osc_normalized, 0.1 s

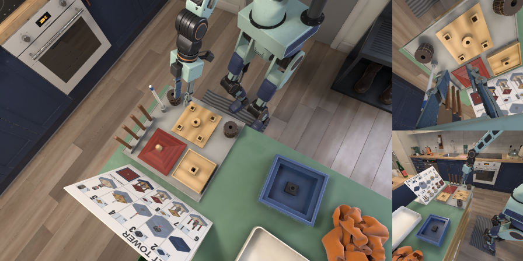R 536 68 184, 35 1 -94, -3 100 0, 42. Base. Camera 679 473 879, -13 -35 -93, -78 62 -13

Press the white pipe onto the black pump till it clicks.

[0.035, -0.130, 0.024, -0.004, -0.001, -0.022, 0.39, 0.000, 0.000, 0.000]
